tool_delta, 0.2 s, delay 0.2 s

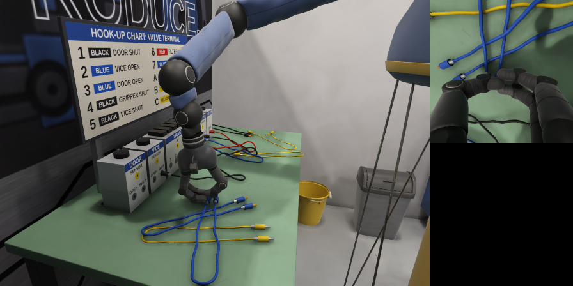R -29 418 682, 15 99 4, -98 15 10, 0, tips 0 -6 151, 15 3 156, -15 3 156. Base. Camera 1287, 0 33 94, 100 0 0

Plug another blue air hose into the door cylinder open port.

R498496469t500512496i500487493m500487493 B500500500
